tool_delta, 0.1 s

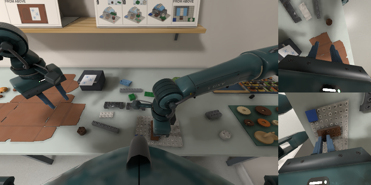R 71 405 187, 0 100 0, 7 0 100, 14. L -291 298 249, 0 100 0, -62 0 -79, 38. Base. Head 0 46. Camera 454, 0 72 70, 100 0 0

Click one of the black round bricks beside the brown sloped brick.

R499500503500500500486 L500500500 B500500500
